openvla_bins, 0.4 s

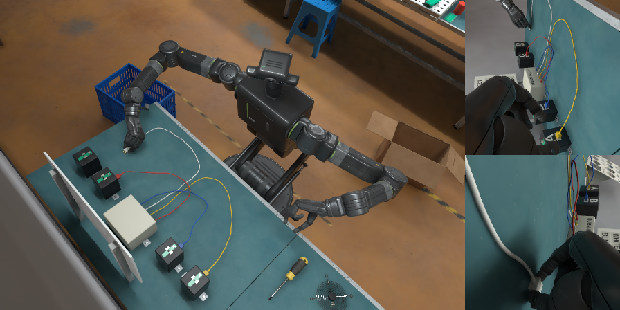R -445 -29 1438, -55 80 23, 73 60 -32, 4, tips 15 32 124, 16 60 125, 7 44 69, -10 41 61, -21 40 55. L 200 237 1140, -57 78 25, 71 63 -33, 16, tips 15 -25 124, 15 -69 125, 6 -43 74, -10 -40 66, -22 -39 59. Base. Camera 1221, 11 -57 -82

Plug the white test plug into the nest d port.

128 120 116 128 129 129 0 128 128 128 128 128 128 128 128 125 128 129 125 127 129 126 128 128 128 128 128 128 44 128 128 128 128 128 128 128 128 128 128 128 128 128 128 128 128 128 128
